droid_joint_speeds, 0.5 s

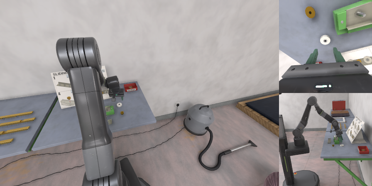R joints 19 37 91 -6 32 14, 560 -259 936, 31 -17 -94, 48 87 0, 53. Torso joints 447. Base. Camera -96 -47 1502, 67 -43 -60, -54 -84 0

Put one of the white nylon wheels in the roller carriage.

[-0.01, 0.02, 0.07, -0.03, -0.09, 0.04, 0.52, 0.000, 0.000, 0.000, 0.000]
